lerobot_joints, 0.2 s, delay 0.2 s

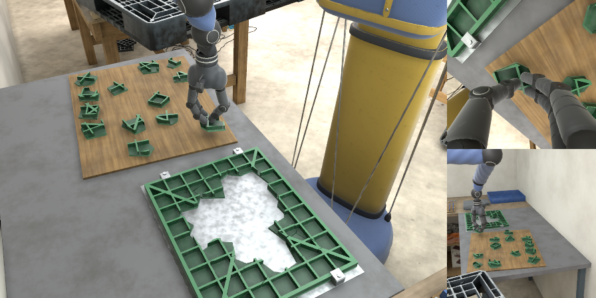R joints 93 46 -123 124 -63 -16 -132, 554 -250 69, 0 0 -100, 43 -90 0, 2, tips 0 -12 176, 15 7 177, -15 17 178. Torso joints 872. Base. Camera 1216 430 754, -55 -52 -65, -68 73 0
{"j1.pos": 92.5, "j2.pos": 46.2, "j3.pos": -122.8, "j4.pos": 124.3, "j5.pos": -63.0, "j6.pos": -15.8, "j7.pos": -131.8, "grip.pos": 1, "thumb_x.pos": 0.0, "thumb_y.pos": -12.3, "thumb_z.pos": 176.4, "index_x.pos": 15.2, "index_y.pos": 7.4, "index_z.pos": 176.6, "middle_x.pos": -15.2, "middle_y.pos": 17.0, "middle_z.pos": 178.3, "t1.pos": 872.3, "forward.pos": 0.0, "left.pos": 0.0, "turn_left.pos": 0.0}

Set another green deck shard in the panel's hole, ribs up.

{"j1.pos": 93.7, "j2.pos": 44.3, "j3.pos": -122.1, "j4.pos": 123.2, "j5.pos": -63.6, "j6.pos": -13.7, "j7.pos": -127.7, "grip.pos": 0, "thumb_x.pos": 0.0, "thumb_y.pos": -5.2, "thumb_z.pos": 173.4, "index_x.pos": 15.2, "index_y.pos": 4.9, "index_z.pos": 175.9, "middle_x.pos": -15.2, "middle_y.pos": 8.2, "middle_z.pos": 175.3, "t1.pos": 874.9, "forward.pos": 0.0, "left.pos": 0.0, "turn_left.pos": 0.0}
